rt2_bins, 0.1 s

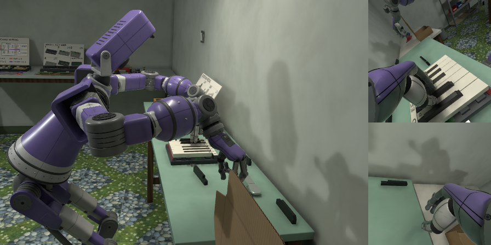R 499 -446 973, 0 -1 -100, 70 -71 0, 27, tips 15 26 125, 24 68 126, 6 68 125, -10 40 66. L 505 78 889, -1 -4 -100, 9 99 -4, 13, tips 15 -32 125, 23 -60 126, 7 -59 126, -10 -43 56. Base. Camera 191 -1229 1415, 19 93 -32, 98 -18 5

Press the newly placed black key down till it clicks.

0 128 128 128 128 128 128 183 128 128 128 128 128 128 128 128 128 128 128 128 128 128 128 128 128 128 209 128 128 128 128 128 128 128 128 127 128 129 130 128 128 128
